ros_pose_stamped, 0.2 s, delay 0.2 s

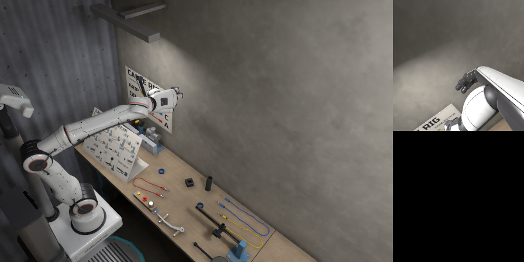R 585 25 598, 51 74 -44, 81 -58 -4, 90, tips 22 10 177, 33 120 178, 8 123 178, -14 57 94, -30 56 84. Base. Camera -222 -851 1439, 58 46 -68, 67 -74 8
pose: {position: {x: 0.5846, y: 0.0251, z: 0.5977}, orientation: {x: -0.758, y: -0.380, z: -0.463, w: 0.258}}
gripper: {position: 0.0901}
thumb: {thumb_x: 0.0216, thumb_y: 0.0102, thumb_z: 0.1766}
index: {index_x: 0.0335, index_y: 0.1199, index_z: 0.1780}
middle: {middle_x: 0.0084, middle_y: 0.1233, middle_z: 0.1779}
ring: {ring_x: -0.0143, ring_y: 0.0567, ring_z: 0.0943}
little: {little_x: -0.0301, little_y: 0.0559, little_z: 0.0844}
base: {forward: 0.0000, left: 0.0000, turn_left: 0.000}

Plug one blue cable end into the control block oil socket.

pose: {position: {x: 0.5885, y: 0.0542, z: 0.5624}, orientation: {x: -0.765, y: -0.447, z: -0.394, w: 0.246}}
gripper: {position: 0.0553}
thumb: {thumb_x: 0.0216, thumb_y: 0.0278, thumb_z: 0.1766}
index: {index_x: 0.0335, index_y: 0.0997, index_z: 0.1781}
middle: {middle_x: 0.0092, middle_y: 0.1034, middle_z: 0.1780}
ring: {ring_x: -0.0144, ring_y: 0.0568, ring_z: 0.0939}
little: {little_x: -0.0297, little_y: 0.0558, little_z: 0.0844}
base: {forward: 0.0000, left: 0.0001, turn_left: 0.000}
